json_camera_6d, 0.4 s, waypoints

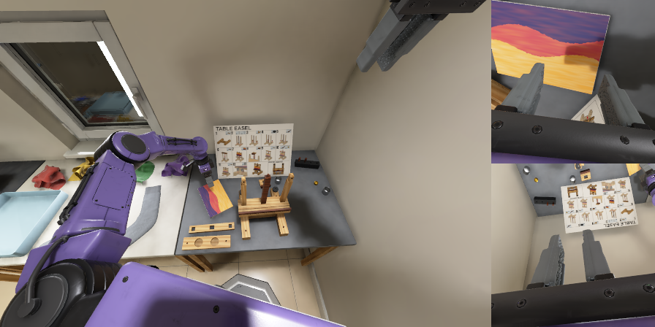R 212 -168 264, -4 34 94, -99 9 -7, 26. L -192 86 858, 12 78 62, -40 -53 75, 70. Base. Camera 788, 0 -64 -77
{"right": {"position": [0.212, -0.168, 0.264], "rotation": [0.108, 0.934, -0.339, -0.993, 0.088, -0.075], "gripper": 0.026}, "left": {"position": [-0.192, 0.086, 0.858], "rotation": [-0.907, 0.339, -0.249, -0.403, -0.529, 0.747], "gripper": 0.070}, "base": [0.000, 0.000, 0.000]}

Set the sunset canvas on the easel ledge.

{"right": {"position": [0.213, -0.169, 0.264], "rotation": [0.109, 0.934, -0.340, -0.993, 0.089, -0.073], "gripper": 0.026}, "left": {"position": [-0.204, 0.086, 0.864], "rotation": [-0.872, 0.375, -0.315, -0.477, -0.503, 0.720], "gripper": 0.070}, "base": [0.000, 0.000, 0.000]}
